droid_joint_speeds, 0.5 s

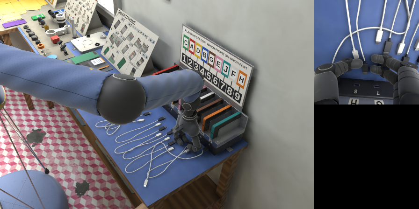R joints 94 63 -120 89 -62 2 25, 735 -593 4, 3 1 -100, -2 100 1, 19, tips 0 -21 158, 15 20 160, -15 20 160. Torso joints 713. Base. Camera 107 -1206 1001, 45 60 -66, 81 -59 1

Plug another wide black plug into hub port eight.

[0.06, -0.02, -0.07, -0.03, 0.01, 0.05, -0.19, 0.87, 0.000, 0.000, 0.000, 0.000, 0.000, 0.000, 0.000, 0.000, 0.000, -0.002, 0.000, 0.000, 0.000]
